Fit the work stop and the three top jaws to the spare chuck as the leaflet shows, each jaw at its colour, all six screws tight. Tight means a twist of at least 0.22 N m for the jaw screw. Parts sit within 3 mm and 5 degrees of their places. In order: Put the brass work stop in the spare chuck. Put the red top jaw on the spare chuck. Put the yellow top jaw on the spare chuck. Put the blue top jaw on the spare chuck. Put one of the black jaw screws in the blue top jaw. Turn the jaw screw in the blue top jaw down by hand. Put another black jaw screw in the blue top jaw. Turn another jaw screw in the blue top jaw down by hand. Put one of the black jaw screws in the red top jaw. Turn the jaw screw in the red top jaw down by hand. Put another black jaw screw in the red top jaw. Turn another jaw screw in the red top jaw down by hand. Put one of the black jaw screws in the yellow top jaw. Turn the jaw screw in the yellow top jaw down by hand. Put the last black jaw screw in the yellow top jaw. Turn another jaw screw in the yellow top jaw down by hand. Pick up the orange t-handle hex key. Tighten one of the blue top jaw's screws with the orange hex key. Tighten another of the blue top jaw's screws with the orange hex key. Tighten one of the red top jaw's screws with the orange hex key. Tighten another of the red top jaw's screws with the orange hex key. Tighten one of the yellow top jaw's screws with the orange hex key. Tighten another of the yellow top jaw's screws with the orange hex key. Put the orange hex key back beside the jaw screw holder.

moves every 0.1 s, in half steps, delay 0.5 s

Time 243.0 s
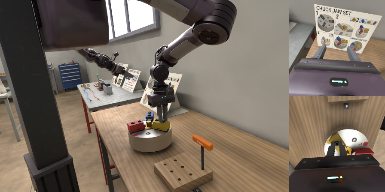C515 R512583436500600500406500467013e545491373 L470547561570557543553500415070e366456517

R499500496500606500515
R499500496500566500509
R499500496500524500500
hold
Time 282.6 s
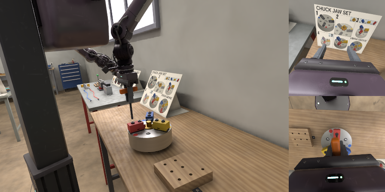C515 R477558440500600500449500586017e526433427 L470547561570557543553500415070e367456517

R500504498500500500500e508516497
R500500498
hold
hold
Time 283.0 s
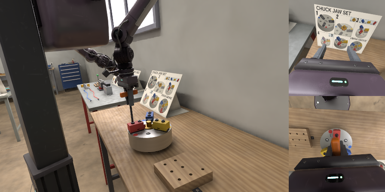C515 R477562440500600501448499585017e526437428 L470547561570557544553500415070e367456517

R499498496500546500500
R499500496500594500500
R500500498502610502500
R502500498502610502500
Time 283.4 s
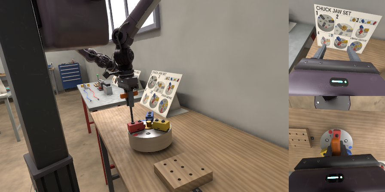C515 R477563440500600500448500585017e528441427 L470547561570557544553500415070e366456517

R500500498500610502500
R500500498500612502500
R499500496500612500500
R499500496500610500500e516528485
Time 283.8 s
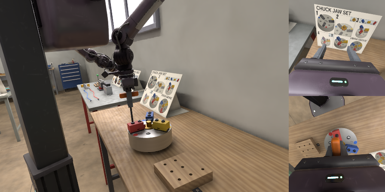C515 R477563440501600500480500598017e530444426 L470547561570557543553500415070e366456517

R499500496500610500500
R499500496500610502500
R499500496500612502500
R499500496500612502500
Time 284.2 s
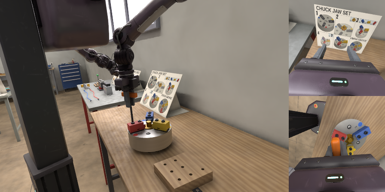C515 R477563440500600500560500580017e536452421 L470547561570557543553500415070e366456517

R499500496500610500500
R499500496500610500500
R499500496500610500500e503512493
R499500496500612502500e500496500
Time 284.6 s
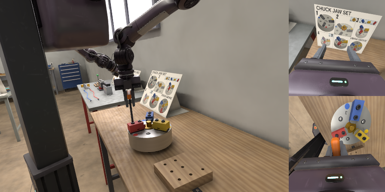C515 R477563440500600500600500499017e538459417 L470547561570557543553500415070e366456517

R499500496500610502500e500502498
R499500496500606500500e497498505
R499500496500588500500
R499500496500562500500
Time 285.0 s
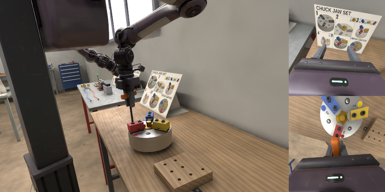C515 R477563440500600501573500432017e540467413 L470547561570557543553500415070e366456517

R499500496500536500500
Re500498502
hold
hold
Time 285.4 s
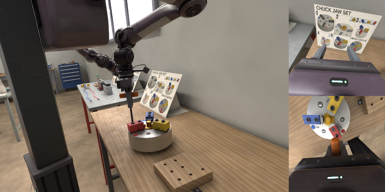C515 R477563440500600501491501400017e540467413 L470547561570557543553500415070e367456517

R499500496500494500500
R499500496500486500500
R499496496500486500500
R499492496
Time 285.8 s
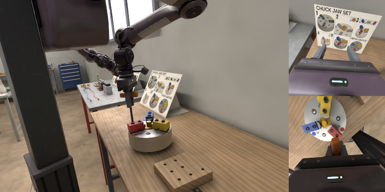C515 R477563440500600501471501404017e540468413 L470547561570557543553500415070e366456517

R500484498e501484504
R500478498e499474508
R500484498e499480506
R499494496
